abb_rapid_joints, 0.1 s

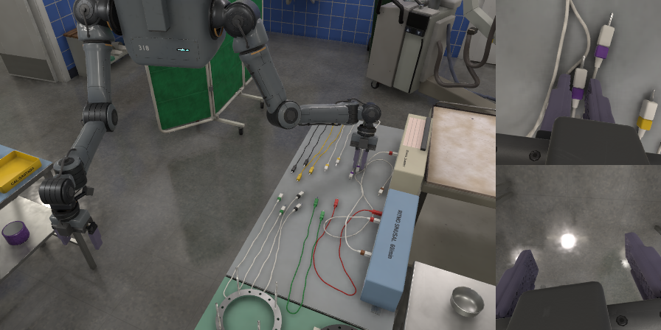R joints 29 -5 -10 67 3 -96 8, 585 -149 101, 0 0 -100, 0 -100 0, 94. L joints 11 21 129 71 -35 -100 -100, 0 681 20, 39 -7 -92, -17 -99 0, 18. Torso joints 591. Base. Camera 1196 503 996, -75 -17 -65, -19 98 -3
T_ROB_R: MoveAbsJ [28.5,-4.9,-9.6,67.1,3.2,-96.0,7.6], vmax, fine, tool0;
T_ROB_R: g_MoveTo 94.0;
T_ROB_L: MoveAbsJ [10.6,20.7,129.4,71.1,-35.5,-99.8,-100.1], vmax, fine, tool0;
T_ROB_L: g_MoveTo 18.3;
Set_torso [591.5];
Set_base [0.0,0.0,0.0];

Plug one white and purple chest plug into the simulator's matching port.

T_ROB_L: MoveAbsJ [10.7,20.6,129.4,71.3,-35.3,-99.7,-99.9], vmax, fine, tool0;
T_ROB_L: g_MoveTo 0.3;
Set_base [0.0,-0.1,0.0];
